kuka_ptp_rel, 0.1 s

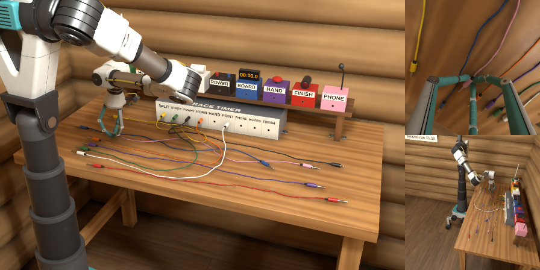R joints 47 25 -89 108 46 -73 -104, 429 68 17, 5 21 -98, -99 -15 -8, 6, tips 0 -15 197, 4 4 195, -5 5 196. Torso joints 524. Base. Camera -824 -962 856, 79 40 -47, 45 -90 -1

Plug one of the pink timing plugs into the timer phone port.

PTP_REL {A1 0.52, A2 1.04, A3 1.11, A4 2.20, A5 0.45, A6 -1.78, A7 2.67}
GRIP(0.0)
SET_thumb({thumb_x 0.0, thumb_y -4.6, thumb_z 2.1})
SET_index({index_x 5.5, index_y 2.5, index_z 3.5})
SET_middle({middle_x -5.8, middle_y 2.9, middle_z 3.2})
